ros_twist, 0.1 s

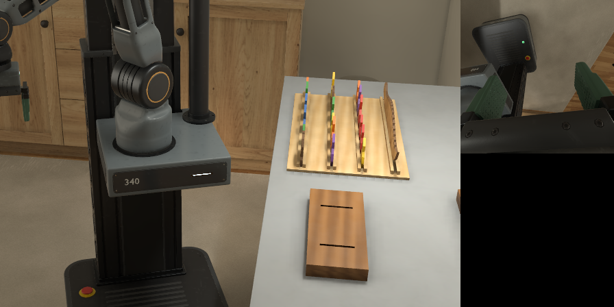R 283 -324 246, 0 0 -100, 0 -100 0, 94. Base. Camera 1751 -227 888, -86 23 -46, 25 97 2

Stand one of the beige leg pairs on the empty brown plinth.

twist: {linear: {x: 0.000, y: 0.000, z: 0.000}, angular: {x: 0.00, y: 0.00, z: 0.00}}
gripper: {position: 0.094}
cmd_vel: {linear: {x: 0.045, y: 0.001}, angular: {z: 0.61}}
